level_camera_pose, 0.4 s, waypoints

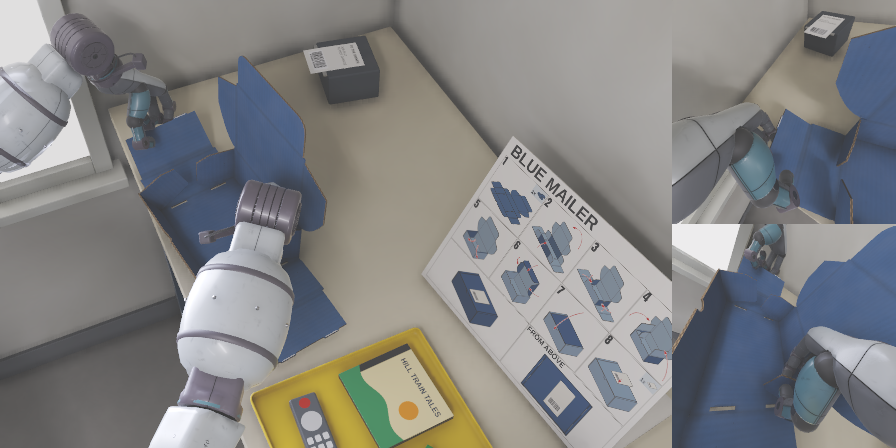R -114 1100 857, 9 100 2, -12 -1 99, 0, tips 23 40 132, 29 58 133, 9 56 78. L -342 1078 1084, 15 90 -42, -26 -37 -89, 30, tips 25 -23 134, 24 -94 135, 8 -53 94. Base. Camera 1141, 0 77 63, 100 0 0
R472775464509600502488499599000t500500500i500500500m500500500 L414770521515590458474463411030t500500500i500500500m500500500 B500500500

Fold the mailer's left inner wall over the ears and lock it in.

R472775464504600499487501599000t503515494i502488491 L418759512513591461469466411029i500504499m501499500
